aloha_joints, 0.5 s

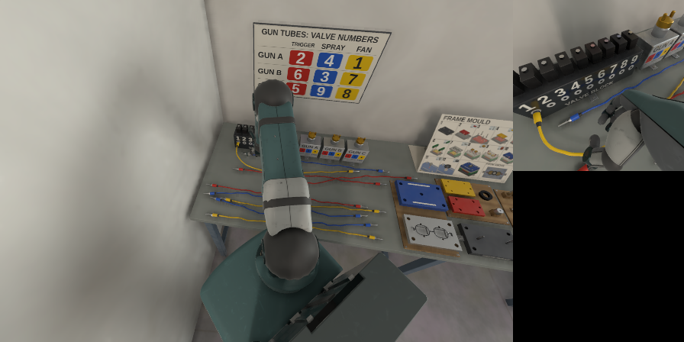R joints 31 64 97 -7 82, 577 -274 84, 54 37 -76, -10 -87 -49, 12, tips 17 28 106, 17 66 108, 6 43 74. Torso joints 832. Base. Head -37 55. Camera -2 130 953, 46 -34 -82, -60 -80 0
[0.548, 1.110, 1.695, -0.117, 1.427, 0.13, 0.017, 0.028, 0.106, 0.017, 0.066, 0.108, 0.006, 0.043, 0.074, 0.832, 0.000, 0.000, 0.000, -0.638, 0.961]

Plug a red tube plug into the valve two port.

[0.700, 1.057, 1.966, -0.459, 0.731, 0.13, 0.017, 0.027, 0.106, 0.017, 0.066, 0.108, 0.006, 0.044, 0.074, 0.832, 0.000, 0.000, 0.000, -0.638, 0.960]
